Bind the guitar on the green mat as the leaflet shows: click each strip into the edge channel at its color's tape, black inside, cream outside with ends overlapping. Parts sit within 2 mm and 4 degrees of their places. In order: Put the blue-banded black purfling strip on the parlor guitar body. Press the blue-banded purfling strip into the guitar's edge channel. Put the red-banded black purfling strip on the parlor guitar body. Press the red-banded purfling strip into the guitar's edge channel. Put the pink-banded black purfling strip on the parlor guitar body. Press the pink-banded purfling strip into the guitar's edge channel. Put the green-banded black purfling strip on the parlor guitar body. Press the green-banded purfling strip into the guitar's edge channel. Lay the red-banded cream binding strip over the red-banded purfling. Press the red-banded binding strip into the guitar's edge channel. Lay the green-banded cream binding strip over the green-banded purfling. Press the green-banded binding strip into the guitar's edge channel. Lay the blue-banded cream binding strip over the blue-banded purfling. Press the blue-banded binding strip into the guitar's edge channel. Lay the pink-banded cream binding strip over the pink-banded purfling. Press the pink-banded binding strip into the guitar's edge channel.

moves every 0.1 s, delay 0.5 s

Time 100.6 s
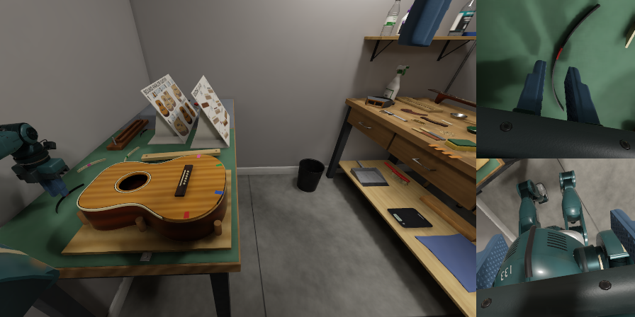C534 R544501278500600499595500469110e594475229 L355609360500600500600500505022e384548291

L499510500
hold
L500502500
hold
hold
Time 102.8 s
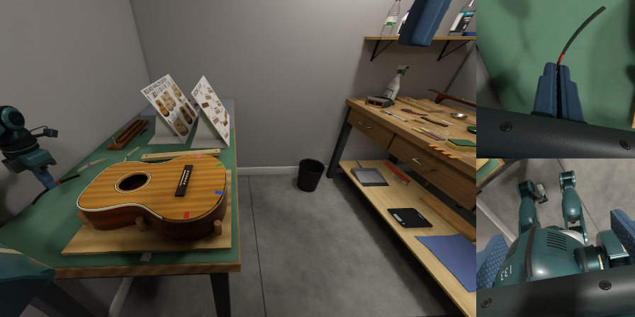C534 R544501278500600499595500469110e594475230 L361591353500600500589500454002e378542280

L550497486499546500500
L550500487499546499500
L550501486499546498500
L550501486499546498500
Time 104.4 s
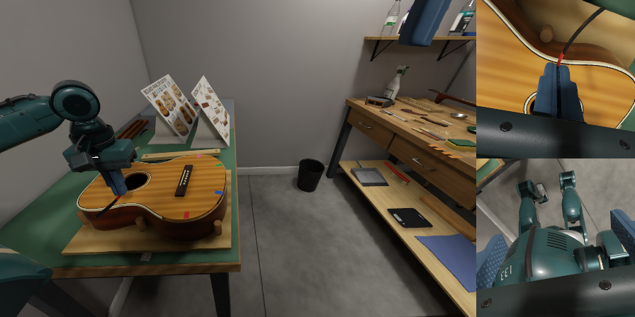C534 R544501278500600499595500469110e594475230 L438578328500600500400500504001e380542284

L544508488500541499500
L536512490499533500500
L526515493500523500500
L515514496500513499500
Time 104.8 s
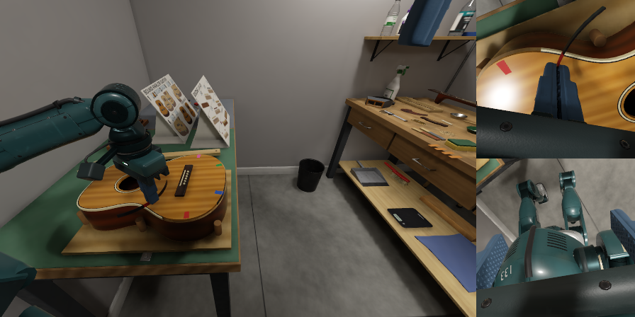C534 R544501278500600499595500469110e594475229 L459578323500600500424500565001e390544299

L506507498500505499500
hold
L500500500500500500500
hold
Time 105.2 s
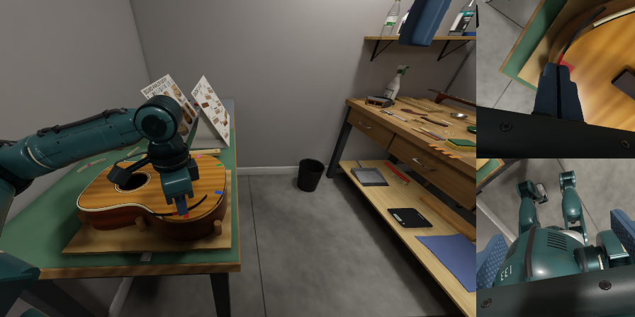C534 R544501278500600499595500469110e594475229 L474583318499600500465500593001e402548311

L501502502
L502505505500501500500
L501507506
L500507504
L499506503
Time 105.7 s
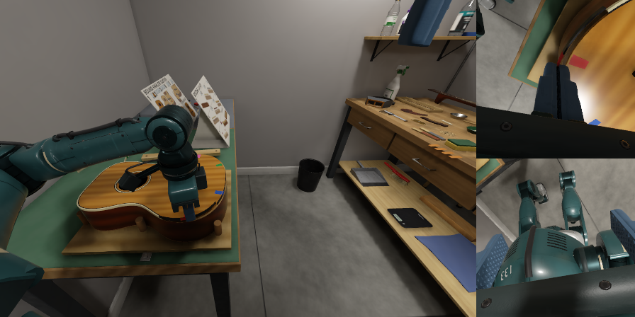C534 R544501278500600499595500469110e594475229 L476585318500600500469500595001e403549311

L499503503
L499502503
hold
L500501501
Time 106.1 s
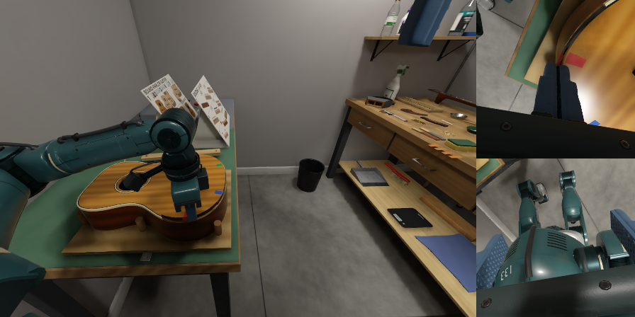C534 R544501278500600499595500469110e594475229 L476587320500600500470500595001e403550312

L500503501
hold
L500502500
hold
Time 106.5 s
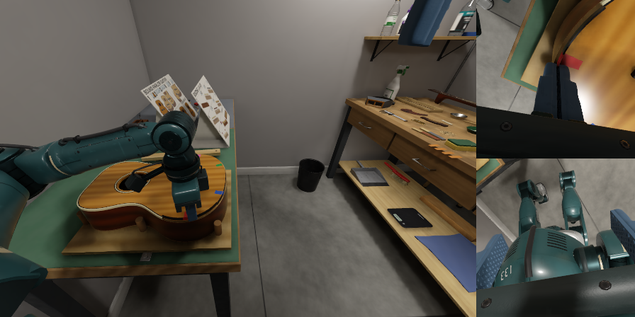C534 R544501278500600499595500469110e594475230 L476588321500600500470500595001e403550311

hold
L500500500500500500521
L500498500
L500496501
L499494503
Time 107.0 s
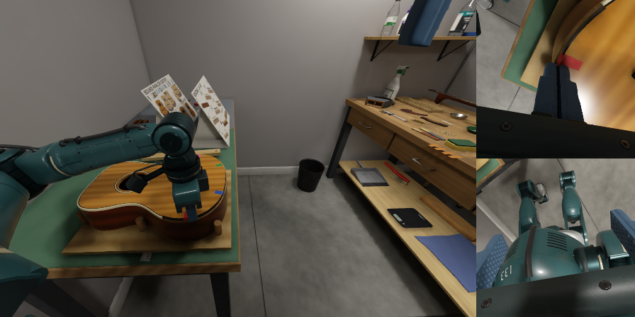C534 R544501278500600499595500469110e594475230 L476589321500600500470500595001e403550311

L498496507
L496499510
L497502508
L499504504
L500505501
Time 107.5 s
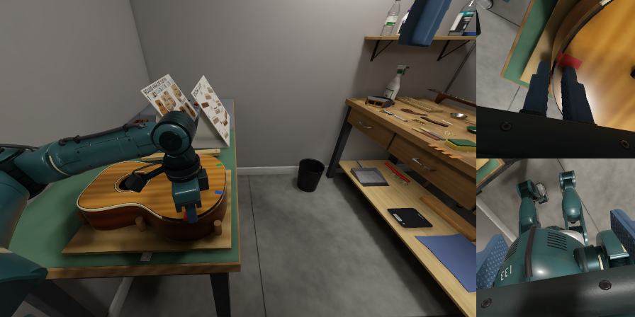C534 R544501278500600499595500469110e594475229 L476588321500600500470500595022e403550311

L500505500e498498499
hold
hold
hold
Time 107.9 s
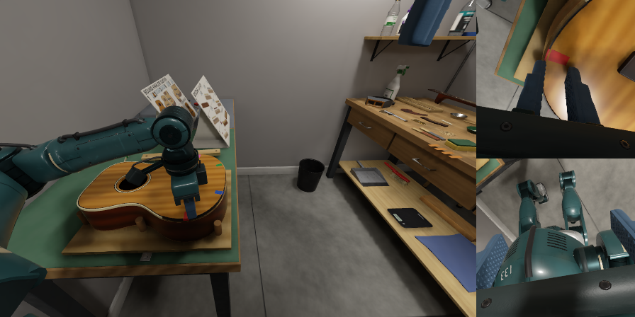C534 R544501278500600499595500469110e594475229 L475588324500600500470500595022e403550311

L500499500
L500494500
L498482500500499500500
L494473500500494500500
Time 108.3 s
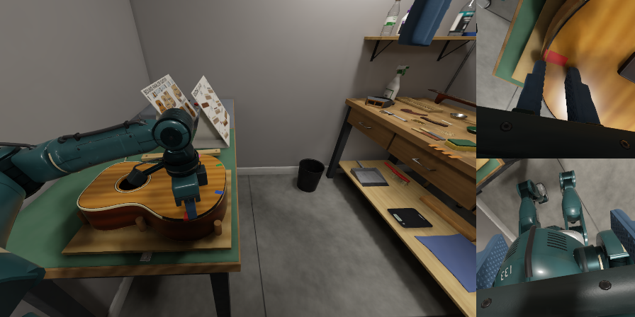C534 R544501278500600499595500469110e594475230 L475588324500600500470500595022e402549311

L487470500500480500500
L480472500500465500500
L474476500500458500500
L470481499500457501500
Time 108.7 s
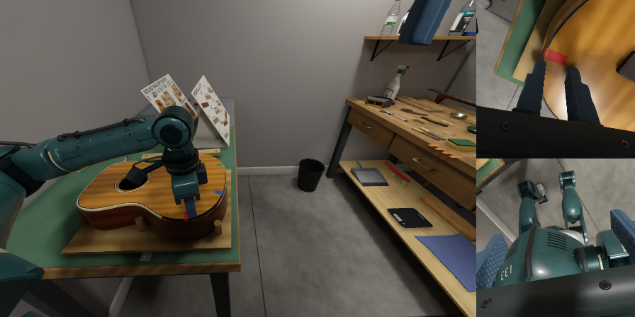C534 R544501278500600499595500469110e594475229 L474583324500600500468500595022e403548311

L467486499499457501500
L466489500500457500500
L465492500500456500500
L464495500499456501500
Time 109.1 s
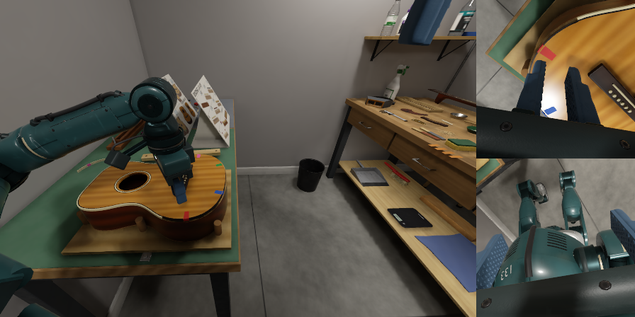C534 R544501278500600499595500469110e594475229 L467573324501600500432500573022e397543307

L464497500499457501500
L463498500500456501500
L464499500500457501500
L464500500500457500500
